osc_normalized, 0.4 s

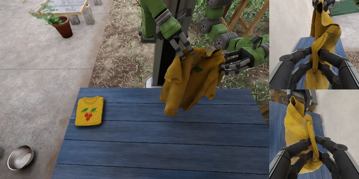R 551 -58 1364, 44 62 -65, 86 -10 49, 0, tips 17 -7 148, 18 8 149, -18 8 149, -18 -7 149. L 556 113 1288, 23 -91 -35, -96 -16 -21, 0, tips 18 8 147, 18 -8 147, -18 -7 148, -18 9 148. Base. Camera 984 -219 1750, -55 -8 -83, -6 100 -6

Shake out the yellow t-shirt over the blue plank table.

[0.021, -0.032, -0.021, -0.068, -0.142, -0.024, 1.00, 0.000, 0.000, 0.000, 0.000, 0.000, 0.000, 0.000, 0.000, 0.000, 0.000, 0.000, 0.000, 0.008, 0.036, 0.076, 0.225, -0.207, 0.091, 1.00, 0.000, 0.000, 0.000, 0.000, 0.000, 0.000, 0.000, 0.000, 0.000, 0.000, 0.000, 0.000, 0.000, 0.000, 0.000]
